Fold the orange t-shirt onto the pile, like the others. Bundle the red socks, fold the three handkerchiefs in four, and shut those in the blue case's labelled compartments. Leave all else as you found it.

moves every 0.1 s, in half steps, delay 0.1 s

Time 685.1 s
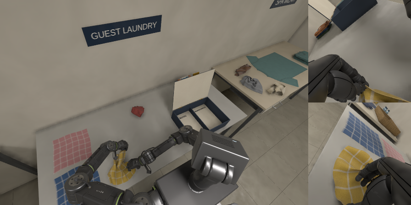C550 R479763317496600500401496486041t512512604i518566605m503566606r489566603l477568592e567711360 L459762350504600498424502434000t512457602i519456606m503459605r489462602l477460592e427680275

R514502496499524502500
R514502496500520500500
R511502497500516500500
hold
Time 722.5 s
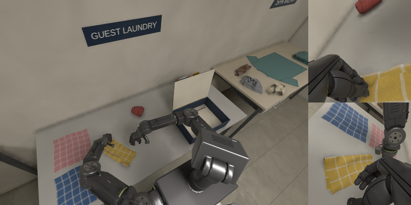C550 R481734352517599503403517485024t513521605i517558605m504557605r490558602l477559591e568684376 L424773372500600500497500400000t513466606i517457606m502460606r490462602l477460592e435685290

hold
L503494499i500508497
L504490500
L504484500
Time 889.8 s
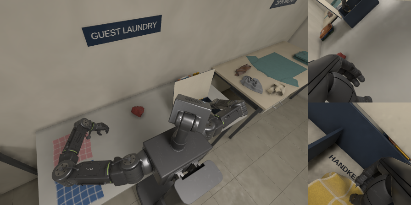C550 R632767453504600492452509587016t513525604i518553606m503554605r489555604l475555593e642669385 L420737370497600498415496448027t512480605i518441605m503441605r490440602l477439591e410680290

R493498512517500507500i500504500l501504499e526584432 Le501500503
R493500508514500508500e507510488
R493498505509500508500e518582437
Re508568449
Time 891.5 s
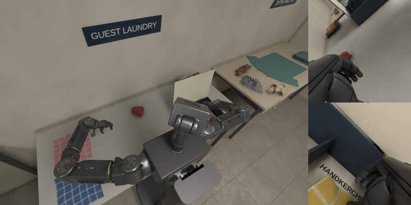C550 R630761455498600503452496588034t513516604i518563606m503562605r490563602l477565591e647673376 L426738379500600500420500440062t512498605i518423606m503423606r490423602l477422590e410682294

R503456490 L545506558508478493500i500490499m500487500r500489500
R503456490 L545508558507478495500i500494498r500493500l500496498
R502452489502500501500 L545506558507480495500l500499500
R500450488503498502500 L545506558506482494500e507508543
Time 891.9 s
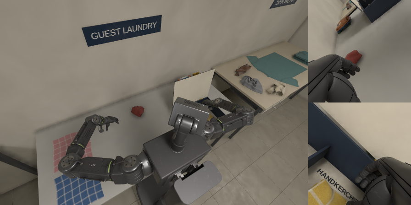C550 R631755454498600504452496588034t513516604i518563606m503562605r490563602l477565591e648671372 L433739389503600503428504431081t512510603i518413605m503411606r490411602l477413586e410684299

R496444486503496502500 L546506557506482494500l500499499
R493442484503494502500 L548508558506484497500i500499500
R491436483505494503500 L549506556506484497500
R489436482505494503500 L548506558506486497500
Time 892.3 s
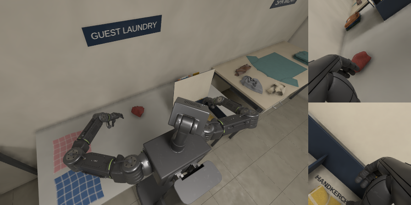C550 R630744452497600507450493586034t513516604i518563606m503562605r490563602l477565591e651668364 L442740401506600507436509423081t512510603i518410604m503410606r490410602l477415587e412686309

R489434482504494505500 L548506558506486497500
R488436481504494505500 L548508558506486497500
R484438479504494505500 L546508557506486497500
R480440479505494503500 L543510557507486495500e521506551
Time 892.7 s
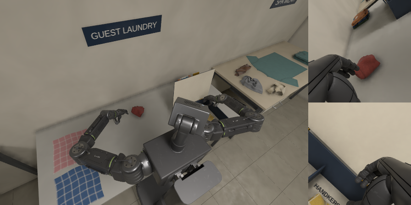C550 R628732449494599509447489584034t513516604i518563606m503562605r490563602l477565591e653666358 L451742411507599510443513419081t512510603i518411604m503410606r490410602l477415587e416688318

R475442476507492504500 L539512560507488495500e524508553
R470444476506492506500 L538514562509488496500
R466446475506490506500 L538516562509490496500
R466448475506490506500 L537516561508490498500
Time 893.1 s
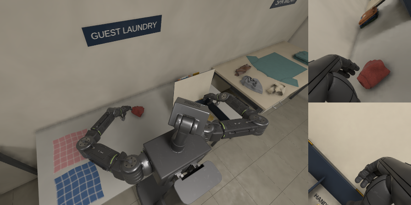C550 R623723446492599513443485581034t513516604i518563606m503562605r490563602l477565591e654664352 L458744423509598515450518415081t512510603i518411604m503410606r490410602l477414587e421690327

R466450475506490506500 L535516560508490498500
R467454476506492506500 L532516556509490496500
R469458477504494505500 L529514549508490498500l499498499
R474466480502494504500 L523512541506492497500
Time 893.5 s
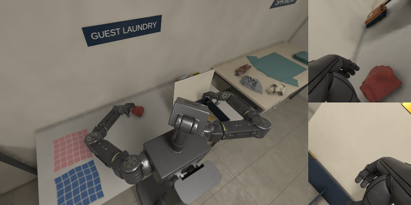C550 R618715443489598515440481578034t513516604i518563606m503562605r490563602l477565591e654664348 L464747432511598519454522414081t512510603i518411604m503410606r490410602l477414587e426693334

R483476486 L515506525
hold
hold
L499500497502500501500
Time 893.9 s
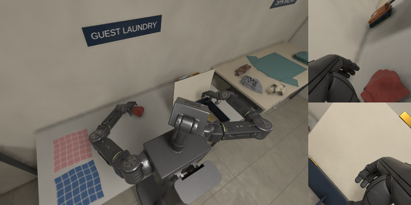C550 R615712441487598516439480576034t513516604i518563606m503562605r490563602l477565591e654663346 L467748437511597521457524413081t512510603i518411604m503410606r490410602l476412586e430695338

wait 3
L499498497
L498498496
L496498495
L496498495
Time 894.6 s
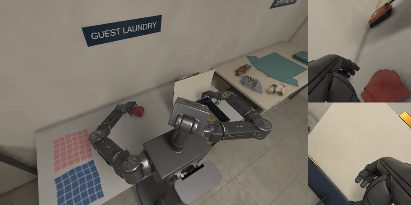C550 R615712441487598516439480576034t513516604i518563606m503562605r490563602l477565591e654663346 L466748437511597522457524413081t512510603i518411604m503410606r490410602l476412586e430695338

hold
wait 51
L499498497
R499496497e501508498
Re500514500 L499496497e498500503
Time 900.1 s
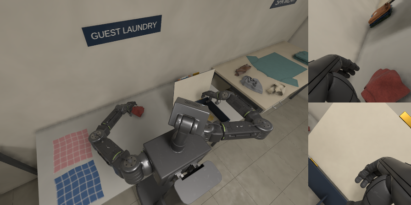C550 R615712441487598516439480576034t513516604i518563606m503562605r490563602l477565591e654663346 L466748436511597522457524413081t512510603i518411604m503410606r490410602l476412586e429695338

Re500520500 Le495506501
Re500526500 Le493512500
Re500532500 Le491520499
Re500538500 Le491522499
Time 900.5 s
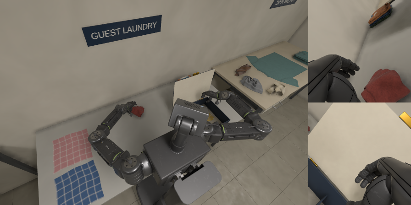C550 R615712441487598516439480576034t513516604i518563606m503562605r490563602l477565591e654666346 L466748436511597522457524413081t512510603i518411604m503410606r490410602l476412586e429696338

Re500540500 Le491524499
Re499538502 Le493522500
R499498497e499534502 Le495520501
Re499528502 L499500497e495516501
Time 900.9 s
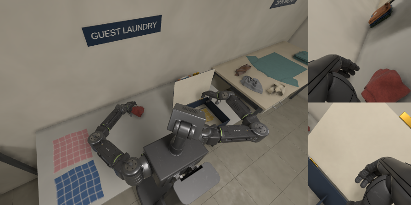C550 R615712441487598516439480576034t513516604i518563606m503562605r490563602l477565591e654674345 L466748436511597522457524413081t512510603i518411604m503410606r490410602l476412586e427701337

R499500497 Le497512501
R499500497 L499500497
hold
hold
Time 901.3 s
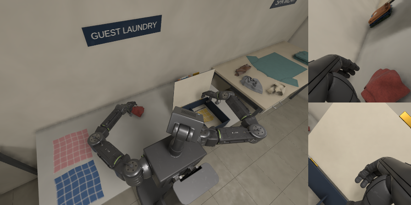C550 R615712441487598516439480576034t513516604i518563606m503562605r490563602l477565591e654676345 L466748436511597522457524413081t512510603i518411604m503410606r490410602l476412586e426702337

hold
hold
L505508503496502502500
L512516511494504506500
L520528521490506510500
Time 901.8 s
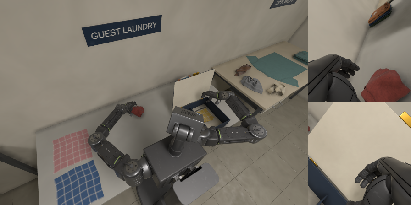C550 R615712441487598516439480576034t513516604i518563606m503562605r490563602l477565591e654676345 L467750437510598520456522413081t512510603i518411604m503410606r490410602l476412586e427702339

L527536529486506513500
L532542532484508516500
L532544532484508516500
L528542528488508514500
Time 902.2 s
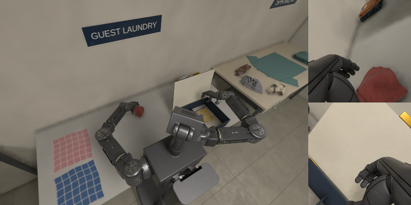C550 R615712441487598516439480576034t513516604i518563606m503562605r490563602l477565591e654676345 L472757443502599510450510414081t512510603i518411604m503410606r490410602l476412586e437703348

L520542521491506511500
L513540514
L507540508
L504538505
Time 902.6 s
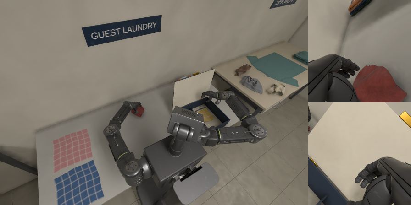C550 R615712441487598516439480576034t513516604i518563606m503562605r490563602l477565591e654676345 L474764446498600506448504415081t512510603i518411604m503410606r490410602l476412586e445706354

L502536504
L502530501
L501526498
L501520498
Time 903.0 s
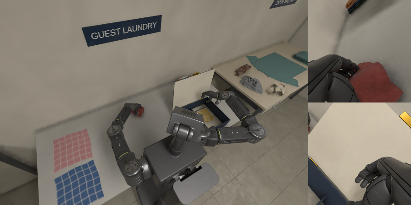C550 R615712441487598516439480576034t513516604i518563606m503562605r490563602l477565591e654676345 L475770447498600506448504415081t512510603i518411604m503410606r490410602l476412586e448709354

L499520497
L499516497
L499512497
hold
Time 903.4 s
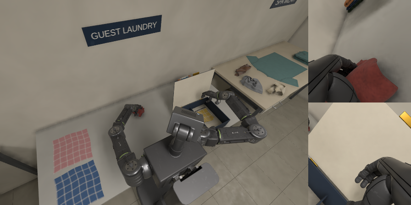C550 R615712441487598516439480576034t513516604i518563606m503562605r490563602l477565591e654676345 L475773447497600507448504415081t512510603i518410604m503410605r490410602l476412586e450711355

hold
hold
Li500501500
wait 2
Lm501501499
hold
Li500502501m501501500
Li500504501
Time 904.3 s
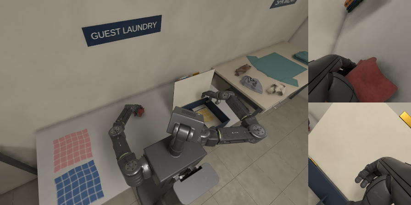C550 R615712441487598516439480576034t513516604i518563606m503562605r490563602l477565591e654676345 L475774447498600507448505415081t512510603i518411604m503410604r490410602l476412586e451711355

Li500505501
Li500506502
Li500506502
Li500507502
Li500507502
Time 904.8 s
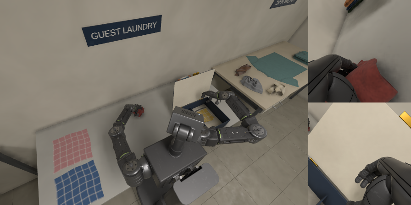C550 R615712441487598516439480576034t513516604i518563606m503562605r490563602l477565591e654676345 L475773447498600507448505415081t512510603i518414605m504411605r490410602l476412586e451711355

Li500507502m500500501
Li500507501
hold
hold
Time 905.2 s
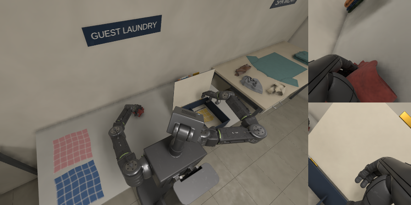C550 R615712441487598516439480576034t513516604i518563606m503562605r490563602l477565591e654676345 L475773447498600507448505415081t512510603i518418606m504411606r490410602l476412586e451711355

Lm500499500
hold
Li500505501m500498500
hold
Li500506502
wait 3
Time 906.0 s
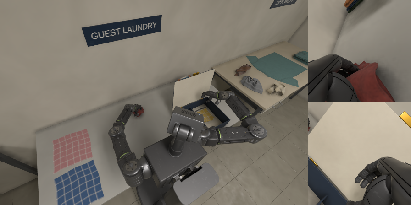C550 R615712441487598516439480576034t513516604i518563606m503562605r490563602l477565591e654676345 L475773447498600507448505415081t512510603i517419607m504410606r490410602l476412586e451711355

Li500504500m500500499
Li500503500
Li500502500m499500499
Li500501500
hold
Lt500496501i500502501m500502500r500501500l500501500
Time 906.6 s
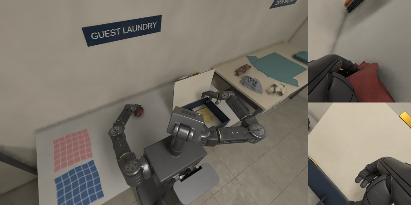C550 R615712441487598516439480576034t513516604i518563606m503562605r490563602l477565591e654676345 L475773447498600507448505415081t512510603i517419606m503410605r490410602l476412586e451711355

Lt500489501i500506500m500508500r500507500l500505503
Lt500484501i500510499m500514500r500512500l500509504
Lt500486501i500508499m500514501r500511500l500511504
Lt500488500i500509499m500513501r500511500l500509503
Lt500487500i500511500m500513501r500511500l500509502
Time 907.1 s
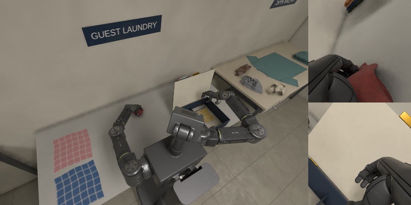C550 R615712441487598516439480576034t513516604i518563606m503562605r490563602l477565591e654676345 L475773447498600507448505415059t513495605i517426605m503422605r490422602l477423591e451711355

Lt500488500i500512500m500512500r500511500l500511501
Lt500489500i501512500m500512500r500512500l500513500
Lt500490500i501511500m500513500r500512500l500511500
Lt500497500i500505500m500511500r500507500l500504500
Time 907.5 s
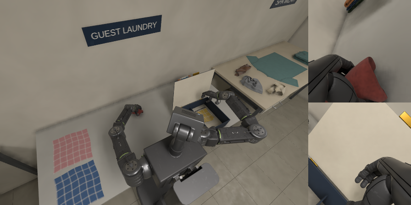C550 R615712441487598516439480576034t513516604i518563606m503562605r490563602l477565591e654676345 L475773447498600507448505415036t513484605i517438605m503434606r490435603l476437592e451711355

Lt500496499i500505500m500506499r500506500l500504500
Li500502500m500502499r500506500l500505500
Lt501487497i500507499m501504499
Lt501479494i500511497m501506498
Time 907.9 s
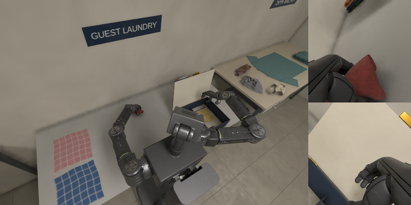C550 R615712441487598516439480576034t513516604i518563606m503562605r490563602l477565591e654676345 L475773447498600507448505415028t513482604i517442605m503440605r490443603l476443592e451711355

Lt502476492i500513496m501507497
Lt502479493i500512497m500507498r500503499l501502500
hold
hold
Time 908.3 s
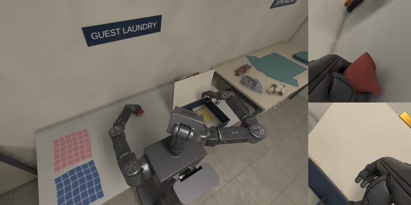C550 R615712441487598516439480576034t513516604i518563606m503562605r490563602l477565591e654676345 L475773447498600507448505415017t513473603i518444605m504443605r490446602l477445592e451711355

Lt501483494i499512497m500506499r500504500l500502500
Lt501487496i499510498m500505499l500502500
Lt500491498i499508499m500503500l500502500
Lt500494499i500506499l500502500
Lt500495499i500505499r500503499l500502500
Lt500496499r500503499
Lt500496499i500504499m500502499
Lt500497500m500501500
Li500503500
Lt500497500
Li500502500
Li500503499r500503500l500501500
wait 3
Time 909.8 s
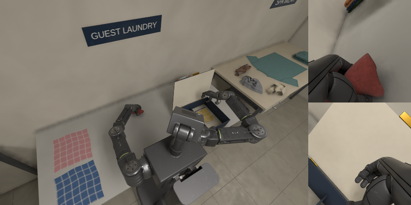C550 R615712441487598516439480576034t513516604i518563606m503562605r490563602l477565591e654676345 L475773447498600507448505415022t513479605i517445605m503444605r489450603l477449592e451711355

L499498495
L498490492
L498478492
L499466490
L500458488e474474497
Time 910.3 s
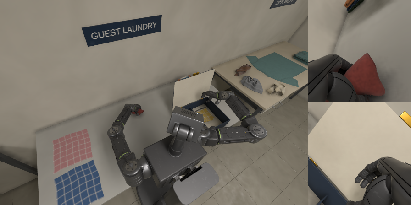C550 R615712441487598516439480576034t513516604i518563606m503562605r490563602l477565591e654676345 L475770446497600507448504415021t513479605i518445605m503445605r489450603l477449592e448709354

L502458485i500502500e472472496
L501460482
L502462480498500499500
L503462479
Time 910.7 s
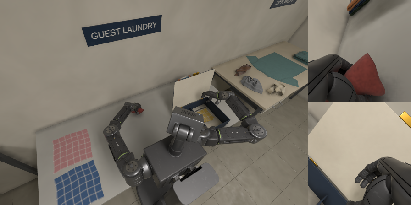C550 R615712441487598516439480576034t513516604i518563606m503562605r490563602l477565591e654676345 L475764444497600507448504415022t513479605i518445606m503445605r489450603l477449592e444706353

L505462480m500501500
L505462480
L503464479
L504468481i500503499
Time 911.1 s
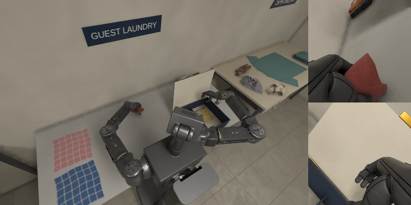C550 R615712441487598516439480576034t513516604i518563606m503562605r490563602l477565591e654676345 L476757441497600506448504415022t513479605i518445606m503445605r489450603l477449592e438701350

L502474485
hold
hold
hold
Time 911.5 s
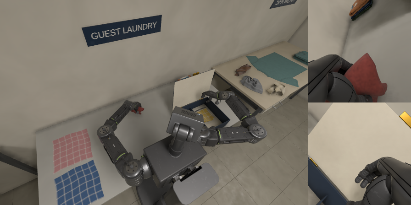C550 R615712441487598516439480576034t513516604i518563606m503562605r490563602l477565591e654676345 L476754439497600506448504415021t513479605i518445605m503445605r489450603l477449592e436700349

L499498497
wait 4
L510482487501496498500
L520466477503492499500
L529448466504488498500
L535442460505484496500
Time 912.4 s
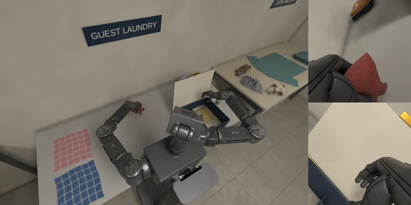C550 R615712441487598516439480576034t513516604i518563606m503562605r490563602l477565591e654676345 L478751437498600507450505413021t513479605i518445605m503445605r489450603l477449592e434697348

L539436456505482496500e475464483
L543432453505480496500
L548432454503480495500
L554434455503480495500
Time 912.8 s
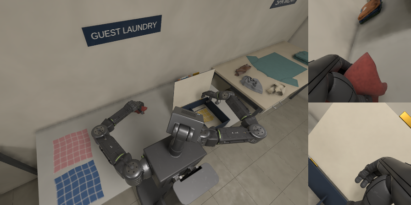C550 R615712441487598516439480576034t513516604i518563606m503562605r490563602l477565591e654676345 L485739430499600510461509408021t513479605i518445605m503445605r489450603l477449592e430692345

L563442460505480496500
L570450462505480496500
L577456466505478496500
L583462469502478497500
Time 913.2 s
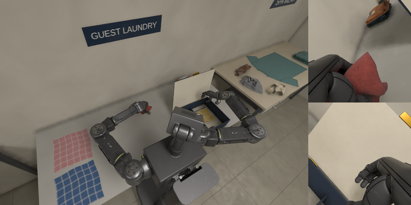C550 R615712441487598516439480576034t513516604i518563606m503562605r490563602l477565591e654676345 L497730423500599513473512405021t513479605i518445605m503445605r489450603l477449592e432689347

L584464470504478498500e547478543
L586464471504478498500e554454547
L582466471505478496500e556434544
L577470471505480496500e564422542
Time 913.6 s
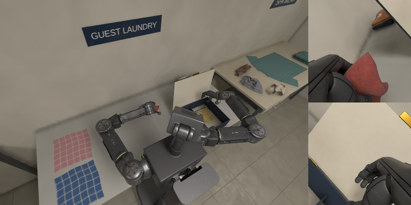C550 R615712441487598516439480576034t513516604i518563606m503562605r490563602l477565591e654676345 L510724419500599515485515402021t513479605i518445605m503445605r489450603l477449592e438686353

L568472475504482498500e563422534
L556476479503486499500e557434526
L536482486501492498500e539458516
hold
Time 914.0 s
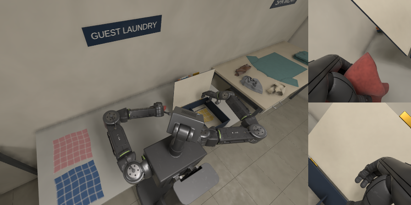C550 R615712441487598516439480576034t513516604i518563606m503562605r490563602l477565591e654676345 L523719415500598517497517402021t513479605i518445605m503445605r489450603l477449592e450671360

L503496495
hold
hold
hold
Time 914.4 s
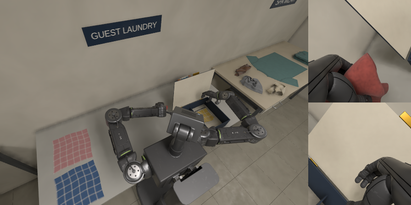C550 R615712441487598516439480576034t513516604i518563606m503562605r490563602l477565591e654676345 L524718414501599517498517401021t513479605i518445605m503445605r489450603l477449592e451670360

B499498500
B496491500
B491481500
B485470499
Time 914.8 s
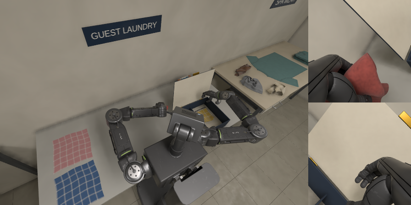C550 R617711441487598516439480576034t513516604i518563606m503562605r490563602l477565591e656676346 L526718414501599517498517401021t513479605i518445605m503445605r489450603l477449592e452670360

B481461499
B477453499
B474448499
B472445499
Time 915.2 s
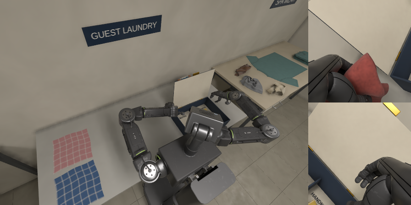C550 R641712442487598516439480577034t513516604i518563606m503562605r490563602l477565591e679676346 L550718415501599517497517402021t513479605i518445605m503445605r489450603l477449592e476670362

B472443499
B473444499
B475448499
B477454499
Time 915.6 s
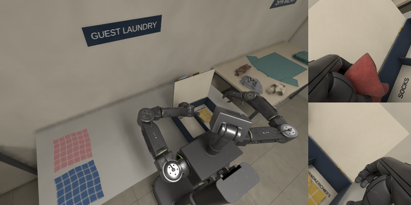C550 R664712443487598516439479577034t513516604i518563606m503562605r490563602l477565591e699676347 L573718416501599517497517402021t513479605i518445605m503445605r489450603l477449592e496670363

B480461499
B485470500
B491480500
B496491500
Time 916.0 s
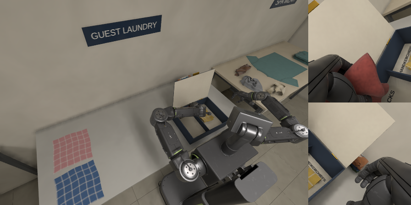C550 R682712443487598516439479577034t513516604i518563606m503562605r490563602l477565591e719676348 L591718417500599517497517402021t513479605i518445605m503445605r489450603l477449592e516670363

hold
hold
hold
hold
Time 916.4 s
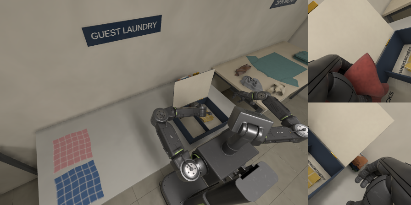C550 R681712443487598516439480577034t513516604i518563606m503562605r490563602l477565591e720676348 L590718417501599517497517402021t513479605i518445605m503445605r489450603l477449592e517670363

hold
hold
hold
hold
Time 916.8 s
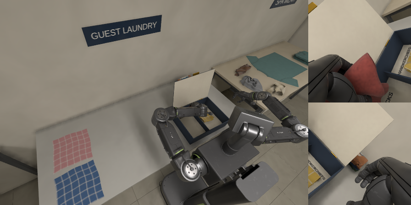C550 R682712443487598516439480577034t513516604i518563606m503562605r490563602l477565591e720676348 L591718417501599517497517402021t513479605i518445605m503445605r489450603l477449592e517670364

hold
hold
hold
L499514506500494500500e513496505
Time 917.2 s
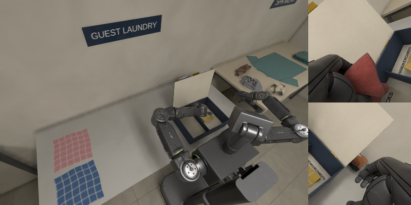C550 R682712443487598516439480577034t513516604i518563606m503562605r490563602l477565591e720676348 L591718417501599517497517402021t513479605i518445605m503445605r489450603l477449592e517670364

L498530515498488499500e523502511
L500546523496480500500
L500554528494474499500
L500562528493470500500
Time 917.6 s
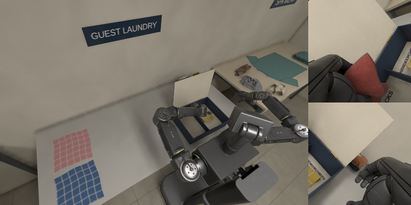C550 R682712443487598516439480577034t513516604i518563606m503562605r490563602l477565591e720676348 L591725421499599514507514401021t513479605i518445605m503445605r489450603l477449592e521672366

L499566525496472500500
L498568520496478500500e530556515
L497568512498484499500e520564509
Re501502503 L495568509498486499500e518574506
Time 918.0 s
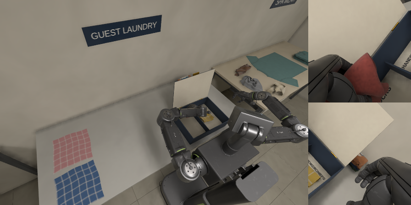C550 R682712443487598516439480577034t513516604i518563606m503562605r490563602l477565591e720676348 L591737425498599511521511403021t512479605i518445605m503445605r489451603l477449592e527682369

L495568504498486499500
L498562503498486499500
L497562501497488501500
L500556496498492499500
